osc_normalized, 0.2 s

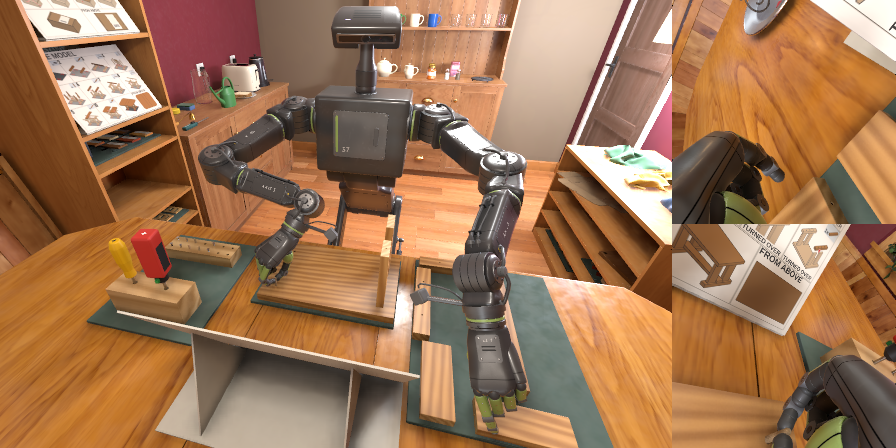R 506 -139 814, 7 -17 -98, 87 -47 15, 0, tips 18 37 106, 20 53 108, 6 44 65, -10 42 57, -22 41 52. L 711 346 840, 0 34 -94, -100 1 1, 46, tips 15 -5 124, 15 -88 126, 6 -43 74, -10 -40 66, -21 -39 59. Base. Camera 1055 164 1397, -81 -20 -56, -24 97 0

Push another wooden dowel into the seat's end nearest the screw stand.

[-0.001, 0.000, -0.004, 0.000, 0.000, 0.000, 1.00, 0.004, 0.008, -0.002, 0.002, -0.010, -0.006, 0.000, 0.000, 0.000, 0.000, 0.000, 0.000, 0.000, 0.000, 0.000, 0.000, 0.000, 0.000, 0.000, 0.000, 0.000, 0.06, 0.000, 0.000, 0.000, 0.000, 0.000, 0.000, 0.000, 0.000, 0.000, 0.000, 0.000, 0.000, 0.000, 0.000, 0.000, 0.000, 0.000, 0.000]
